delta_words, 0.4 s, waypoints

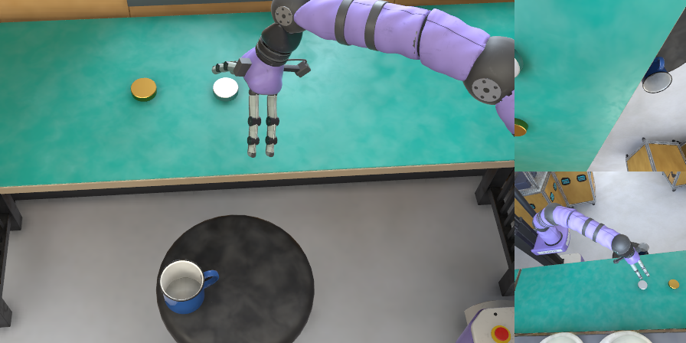R -13 1101 813, -35 92 -17, 34 -4 -94, 126, tips 18 -101 127, 18 102 129, -18 102 129, -18 -102 129. Camera 1966, 1 85 53, 100 -2 0

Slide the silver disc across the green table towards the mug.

R left 30 down 38 away 21 tipleft 1t500500501i500500500m500500500r500500500
